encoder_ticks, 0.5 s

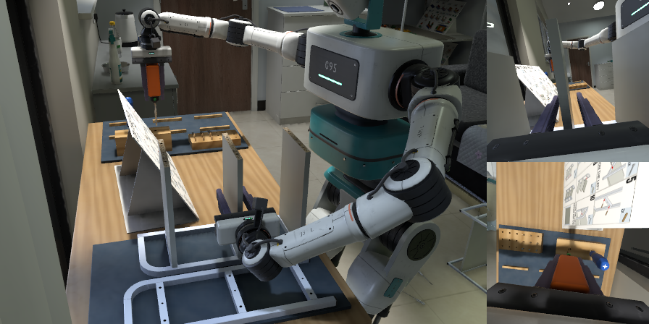R joints 97 73 -85 65 -92 100 -87, 452 -588 204, 2 2 -100, 98 -19 1, 42. L joints 73 44 -112 78 11 67 52, 435 51 146, -17 -99 0, -99 17 1, 45. Torso joints 329. Base. Camera 795 916 675, -37 -82 -43, -91 41 0
3149,2878,1075,2787,1007,3186,1058,42,2883,2548,778,2937,2174,2807,2643,45,329,0,0,2048

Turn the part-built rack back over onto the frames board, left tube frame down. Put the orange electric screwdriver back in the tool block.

3116,2858,1068,2770,1009,3154,1044,32,2883,2597,780,2832,2148,2955,2670,45,329,0,0,2048
